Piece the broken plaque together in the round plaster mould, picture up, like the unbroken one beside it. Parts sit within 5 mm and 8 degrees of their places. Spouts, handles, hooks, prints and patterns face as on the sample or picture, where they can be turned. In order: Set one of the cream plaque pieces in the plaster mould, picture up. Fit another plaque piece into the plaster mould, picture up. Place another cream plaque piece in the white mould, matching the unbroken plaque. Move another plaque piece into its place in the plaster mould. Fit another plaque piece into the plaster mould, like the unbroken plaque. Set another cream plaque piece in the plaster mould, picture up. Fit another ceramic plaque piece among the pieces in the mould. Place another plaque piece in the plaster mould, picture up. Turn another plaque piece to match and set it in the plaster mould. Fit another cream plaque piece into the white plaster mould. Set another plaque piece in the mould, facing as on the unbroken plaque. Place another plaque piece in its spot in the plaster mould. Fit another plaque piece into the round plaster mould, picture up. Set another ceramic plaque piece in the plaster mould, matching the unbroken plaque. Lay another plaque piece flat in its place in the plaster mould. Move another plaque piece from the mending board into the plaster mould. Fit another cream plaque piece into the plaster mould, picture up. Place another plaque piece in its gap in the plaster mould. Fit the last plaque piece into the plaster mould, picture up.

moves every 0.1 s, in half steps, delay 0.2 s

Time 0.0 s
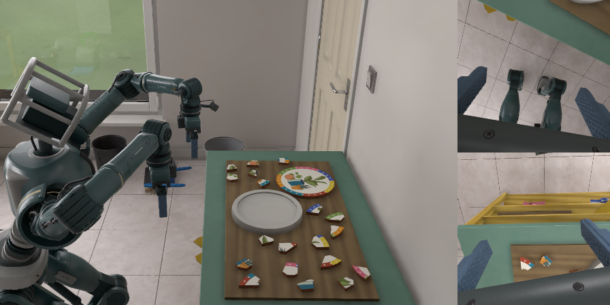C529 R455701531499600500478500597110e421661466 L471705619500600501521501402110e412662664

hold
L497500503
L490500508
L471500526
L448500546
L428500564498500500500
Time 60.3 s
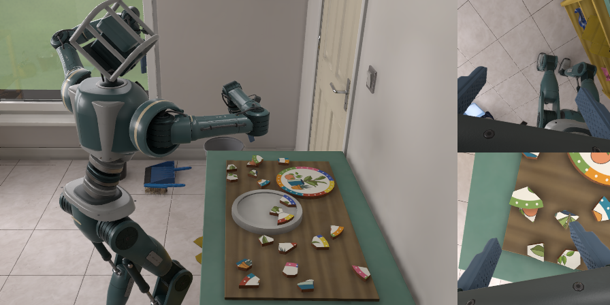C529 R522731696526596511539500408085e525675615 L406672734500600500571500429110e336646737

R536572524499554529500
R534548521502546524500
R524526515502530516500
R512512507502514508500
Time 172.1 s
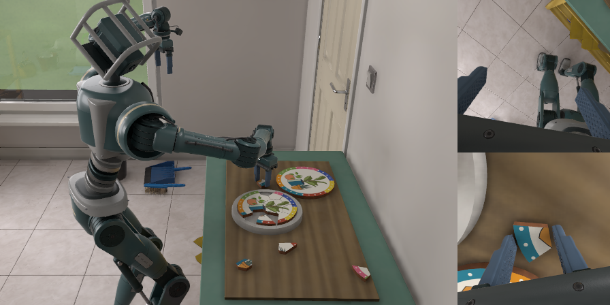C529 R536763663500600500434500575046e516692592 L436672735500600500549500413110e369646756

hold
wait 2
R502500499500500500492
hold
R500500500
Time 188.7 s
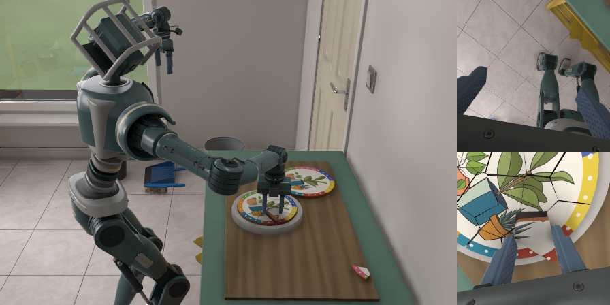C529 R541753598500600500599500487043e500682536 L436672735500600500549500413110e369646756

hold
hold
hold
R500504500
R500510500
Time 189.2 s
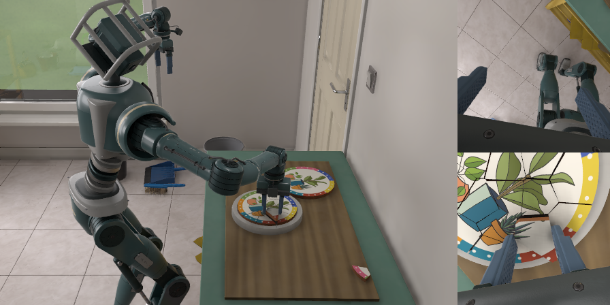C529 R540753599500600500599500485043e501683537 L436672735500600500549500413110e369646756

R500512500
R500510500
R500510500
R500510500
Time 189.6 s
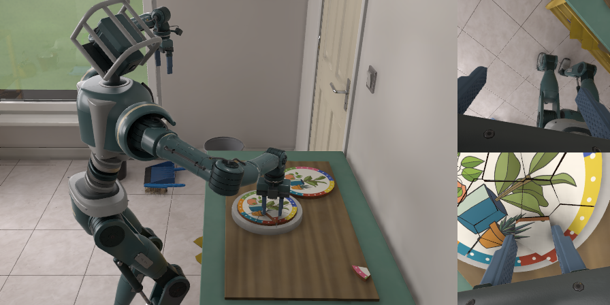C529 R540755599500600500599500485043e501683537 L436672735500600500549500413110e369646756

hold
hold
hold
R500500500500500500510
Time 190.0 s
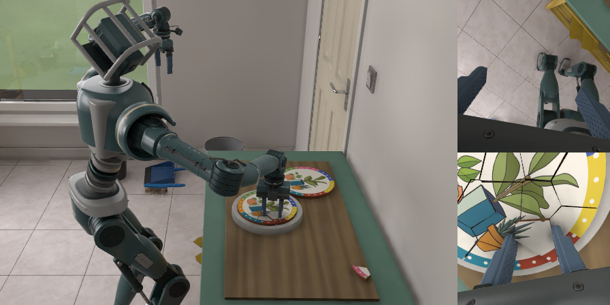C529 R540757599500600500599500485043e501684537 L436672735500600500549500413110e369646756

R500500500500500500505
hold
hold
R500494500
R500484500
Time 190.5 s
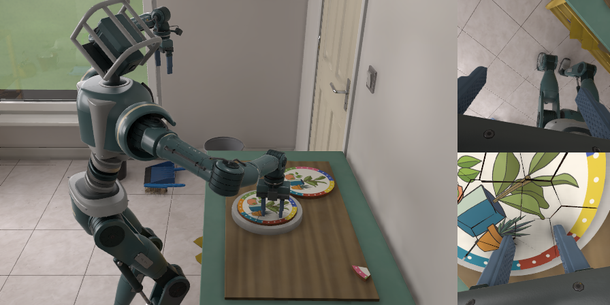C529 R540757599500600500599500485048e501684537 L436672735500600500549500413110e369646756

R502476495500500500509
R501472486500502500500
R505478463
R508490430500502500500
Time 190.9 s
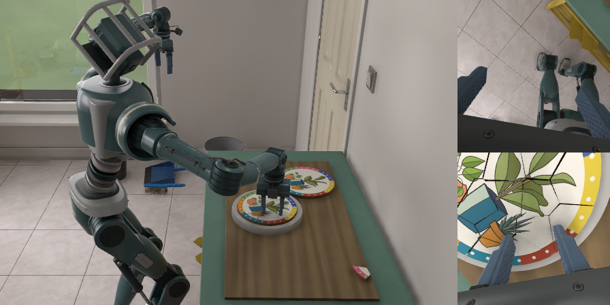C529 R541754598500600500599500485049e500683537 L436672735500600500549500413110e369646756

R509498404500504500500
R512500387500506500500
R514500379
R513500377498504501500
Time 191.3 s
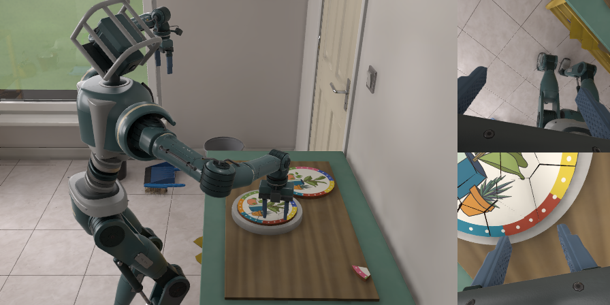C529 R542751584500600500598500483057e494679529 L436672735500600500549500413110e369646756

R512500375498506501500
R512500375500506500500
R513500377500504500500
R511500378498504501500
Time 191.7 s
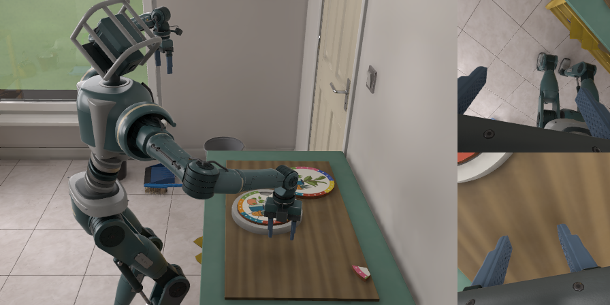C529 R545751557500600500598500479057e483675520 L436672735500600500549500413110e369646756

R512500375498506501500
R512500375500506500500
R513500377500504500500
R514500379498504501500
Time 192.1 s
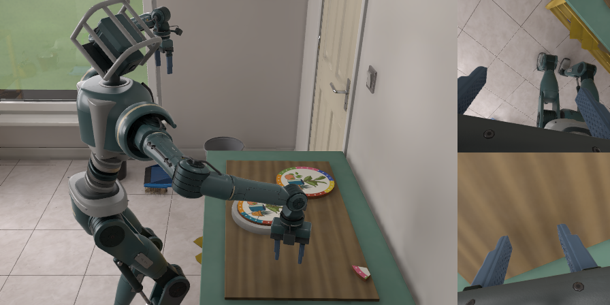C529 R548751530500600500597500475057e478672517 L436672735500600500549500413110e369646756

R512502384498504501500
R510500392499504498500
R508500418499504498500
R505500454
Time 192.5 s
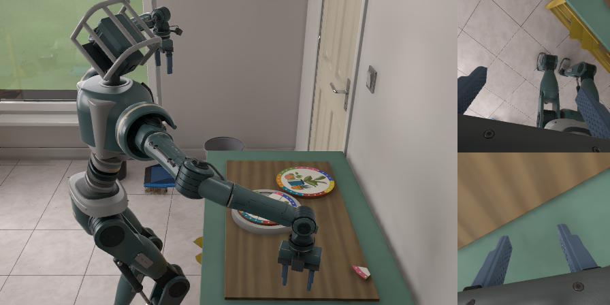C529 R551751503499600501596501472057e481674519 L436672735500600500549500413110e369646756

R503500480
hold
R501500497
hold
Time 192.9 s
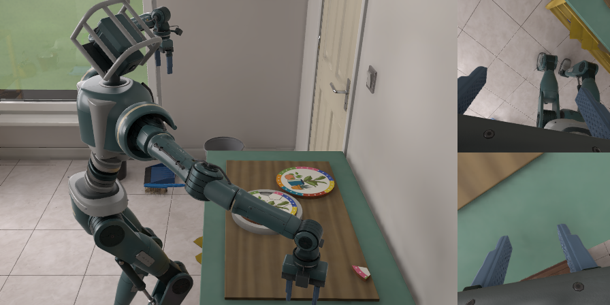C529 R552751491500600501595500470057e486678523 L436672735500600500549500413110e369646756

hold
R501500502 B499499502
B494495510
B488489520
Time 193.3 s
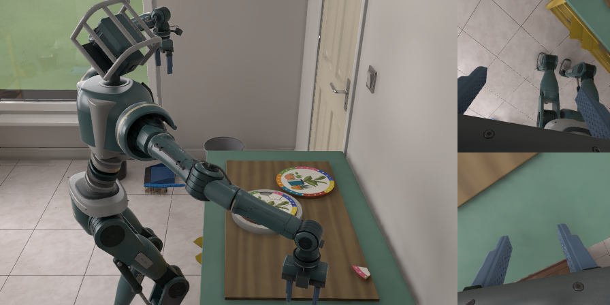C529 R552751491500600500595500470057e486678523 L436672735500600500549500413110e369646756

B482483530
B477478540
B473473548
B469469555
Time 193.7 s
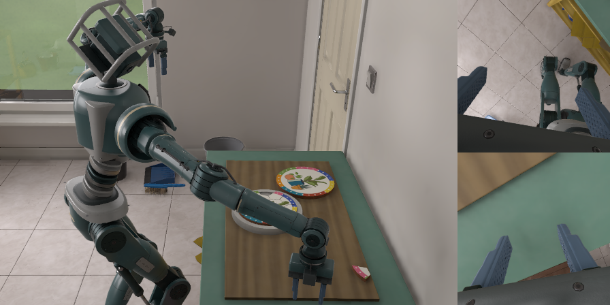C529 R558751494500600500597500475057e490678522 L428673731500600500554500416110e360646748

B466466560
B465464564
B464463565
B463462566
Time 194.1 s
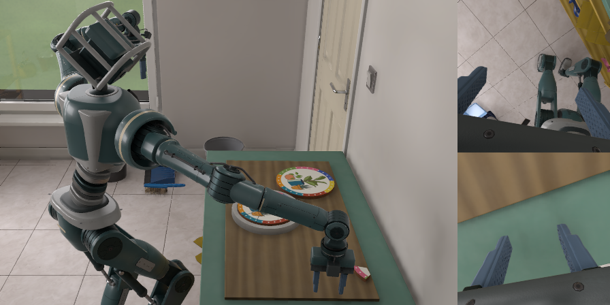C529 R574751503500600500600500492057e502678520 L406673715500600500567500426110e336646721

B464464564
B466466561
B469469555
B473472549
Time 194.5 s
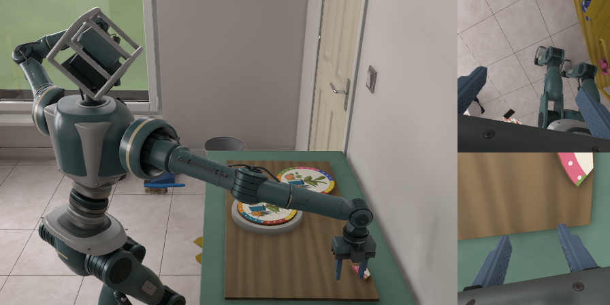C529 R591751518500600500599500512057e518678520 L384672692500600500581500441110e314646683

B477477542
B481482533
B486487523
B493493513
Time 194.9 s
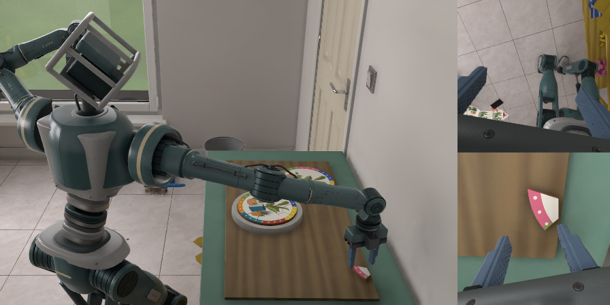C529 R601751531500600500596500527057e529678522 L370672671500600500589500454110e303646652

hold
hold
hold
hold
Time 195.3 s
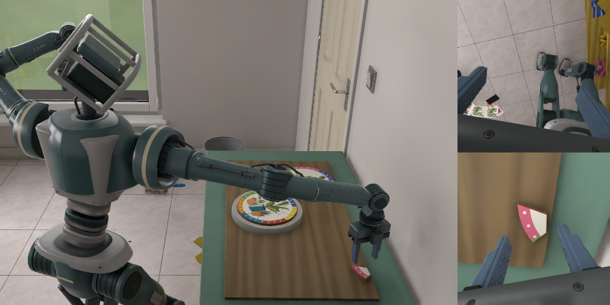C529 R604751535500600500595500532057e532678523 L367672664500600500591500459110e300646642

hold
hold
R500520502500500500495
R501540504500500500492
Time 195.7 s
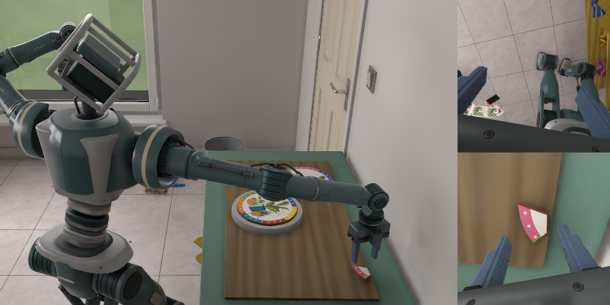C529 R604751535500600500595500532057e532678523 L367672665500600500591500458110e300646643

R503548504
R502544502
R500532502
R500518500500500500497
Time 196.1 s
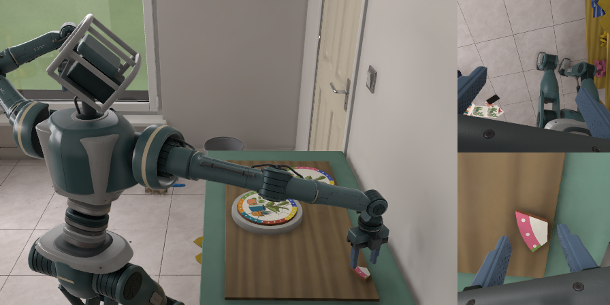C529 R605758536500600500595500532057e533681527 L367672665500600500591500458110e300646643

hold
hold
R500500500498500500487
R500500500
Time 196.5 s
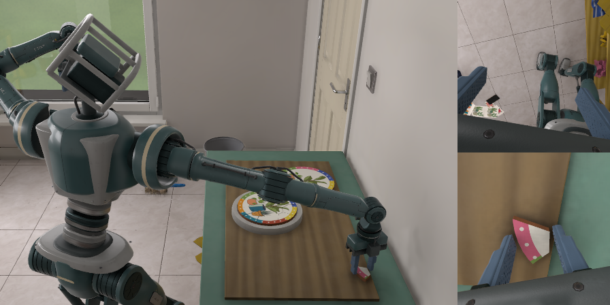C529 R604763536500600500595500532046e533684529 L367672665500600500591500458110e300646643

R500500500500500500500
hold
R500500500500500500493
hold
R500500500500500500504
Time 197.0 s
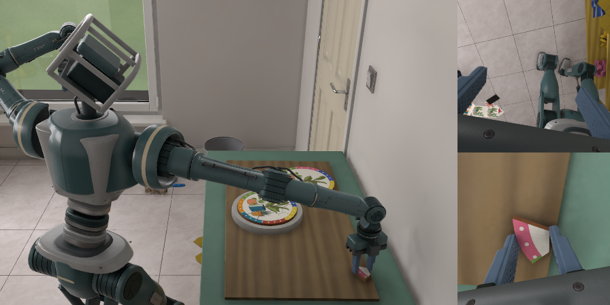C529 R604763536500600500595500532038e533684529 L367672665500600500591500458110e300646643

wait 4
R500488500
R500474500
R497454506500504500500
R489442519502510500500
R472456545502526500500
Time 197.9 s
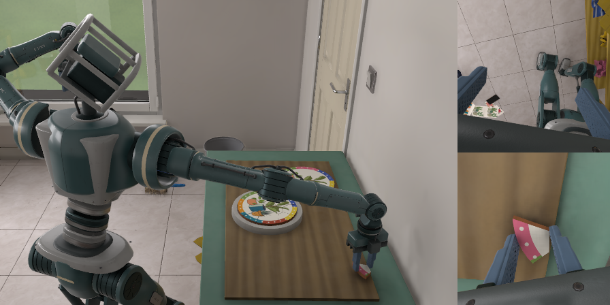C529 R604759536500600500595500531038e533683528 L367672665500600500591500458110e300646643

R452478572500544500500
R439494595500556500500
R429500608500566500500
R426500615502570500500
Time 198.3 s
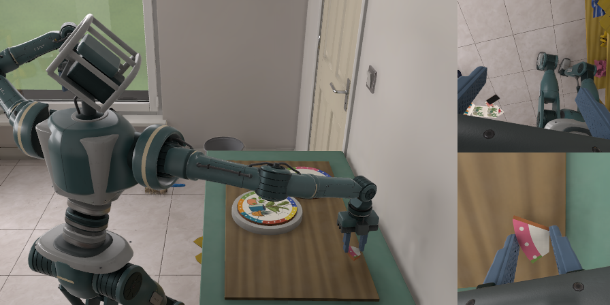C529 R597751548500600500600500507038e531676519 L367672665500600500591500458110e300646643

R424500615502570500500
R426500615502570500500
R426500615502570500500
R426500615502572500500
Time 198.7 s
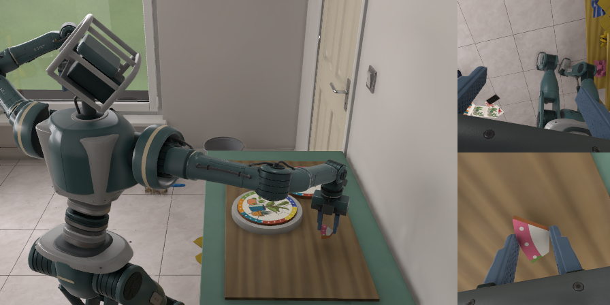C529 R580751573500600500590500457038e531675519 L367672665500600500591500458110e300646643

R424500615500572500500
R427500613500570500500e513518566
R427502613502570500500
R429500614502570500500
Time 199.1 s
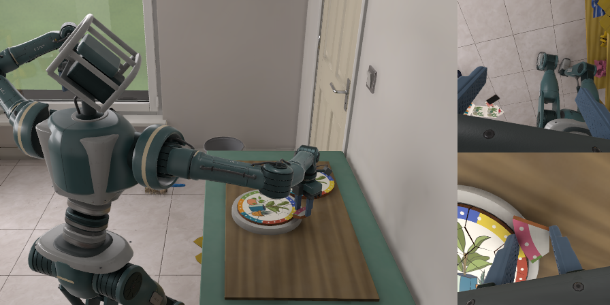C529 R564751599500600500556500417038e534680529 L367672665500600500591500458110e300646643

R427500613500570500500
R432502604500564500500
R442506589502554500500
R462510558502538500500
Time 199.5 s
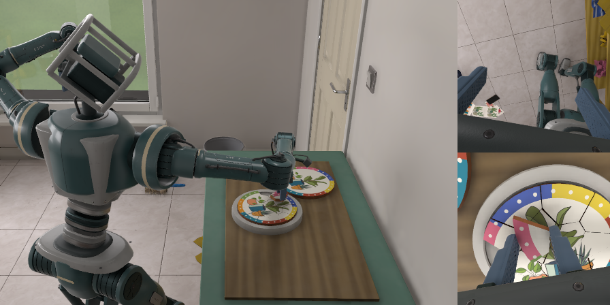C529 R548751623500600500507500400038e535684548 L367672665500600500591500458110e300646643

R480510530502520500500
R493508509500508500500
hold
hold
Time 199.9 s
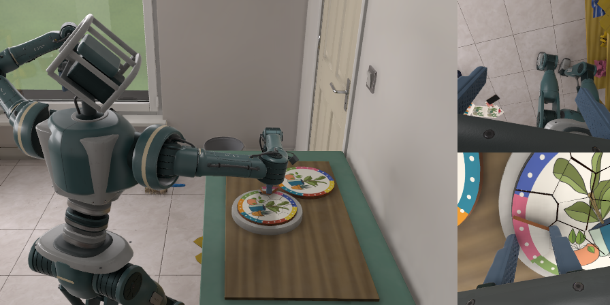C529 R540753634500600500483500401038e534688560 L367672665500600500591500458110e300646643

R500500500
hold
R497500504
R495500505500498500500
R493500507
R493500507
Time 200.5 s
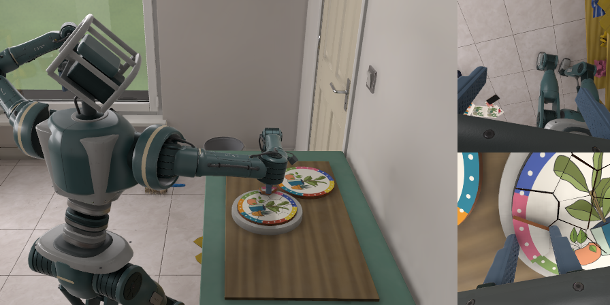C529 R540753635500600500483500401038e534688560 L367672665500600500591500458110e300646643

hold
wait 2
R500500500
R500504500500498500500
R500508500
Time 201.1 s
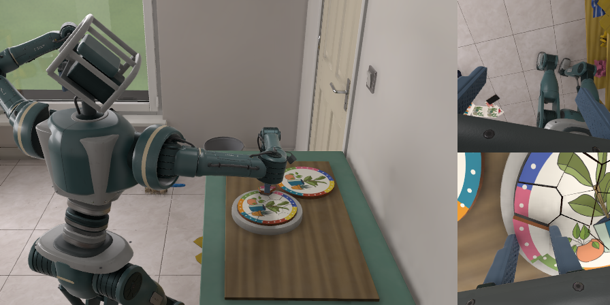C529 R539753636500600500484500401038e533688562 L367672665500600500591500458110e300646643

R500510500
R500510500
R498508500
R498508500
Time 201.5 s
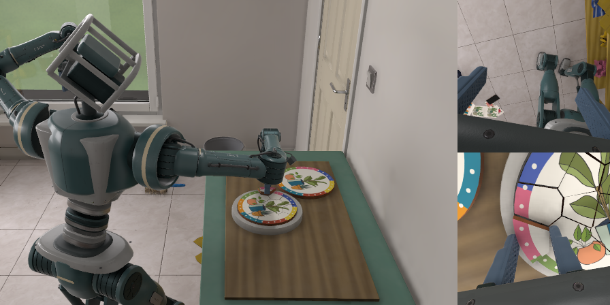C529 R539754636500600500484500401038e533689562 L367672665500600500591500458110e300646643

R500508500
R500506500
R500502500
hold
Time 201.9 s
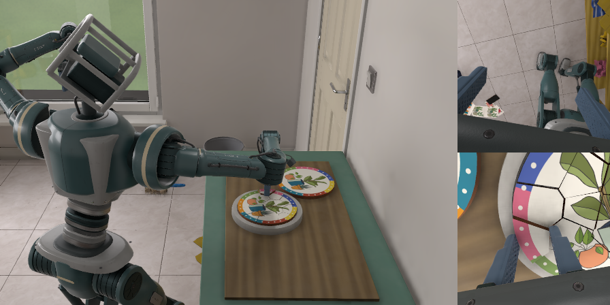C529 R539756636500600500484500401038e533690562 L367672665500600500591500458110e300646643

hold
R500500500500500500510
R500500500500500500506
hold
hold
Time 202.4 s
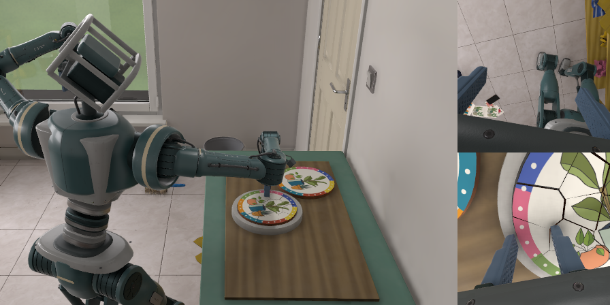C529 R539757636500600500484500401045e533690562 L367672665500600500591500458110e300646643

R500498500
R500492500
R502474500500498500540
R504448499500490500540
R515420496500472500540
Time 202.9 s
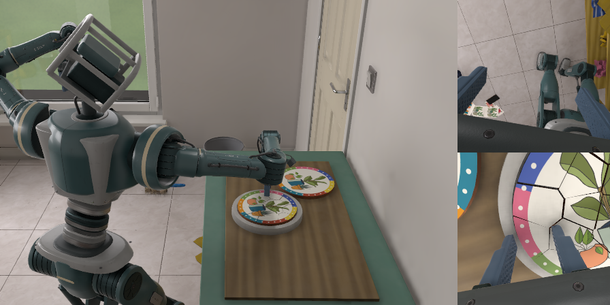C529 R539755636500600500485500401044e533690562 L367672665500600500591500458110e300646643

R527396495500448500540
R535382493498428500540
R541380491498414500539
R543398492498412500500
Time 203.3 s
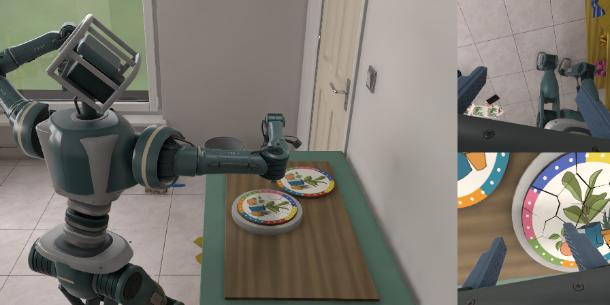C529 R543736635500600500514500401075e534684560 L367672665500600500591500458110e300646643

R539426491500418500500
R529456494500436500500
R519480496498462500500
R508494499498484500500
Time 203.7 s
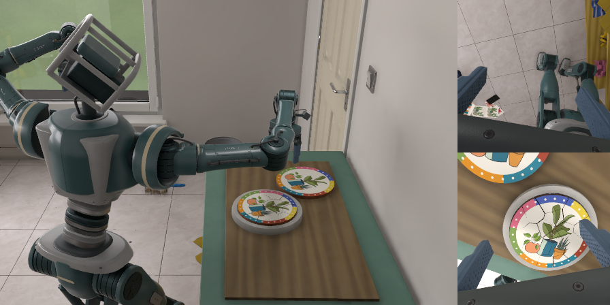C529 R552716633500600501569501428110e535676561 L367672665500600500591500458110e300646643

R502500500500494500500
R500500500
hold
hold
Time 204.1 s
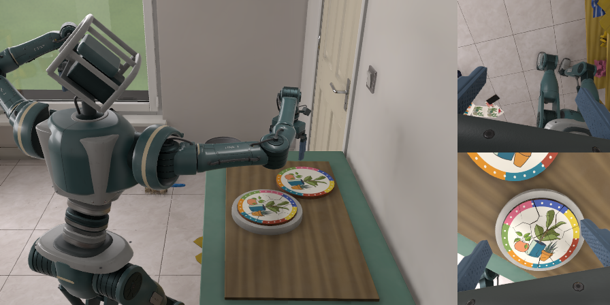C529 R554714633500600500578500437110e535675562 L367672665500600500591500458110e300646643

hold
hold
hold
hold
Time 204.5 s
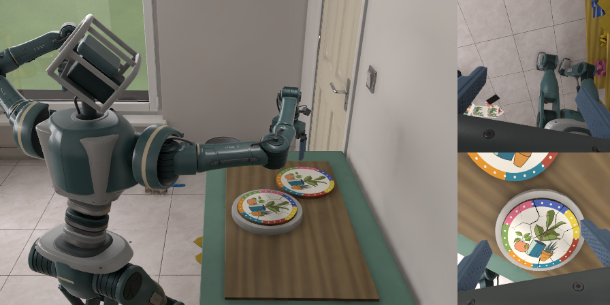C529 R554714633500600500578500437110e535675562 L367672665500600500591500458110e300646643

hold
hold
hold
hold
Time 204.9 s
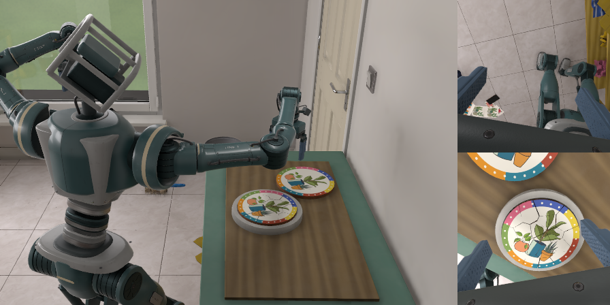C529 R554714633500600500578500437110e535675562 L367672665500600500591500458110e300646643

done
